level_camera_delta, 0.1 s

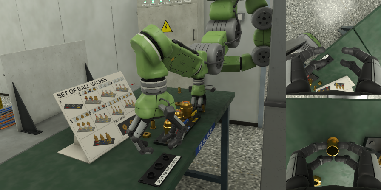R 267 524 1364, 0 100 0, -45 0 -89, 20, tips 18 -19 130, 18 17 130, -18 10 127, -18 -10 127. L 13 321 592, 0 100 0, -94 0 -33, 37, tips 19 27 130, 18 -26 131, -18 -26 130, -18 26 131. Base. Camera 532, -2 29 96, 100 8 0

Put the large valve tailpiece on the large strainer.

R499482499500500500485t500506497i500492497m500499500r500501500 L500500500500500500500t500499500i500500500m500500500r500500500 B500500500
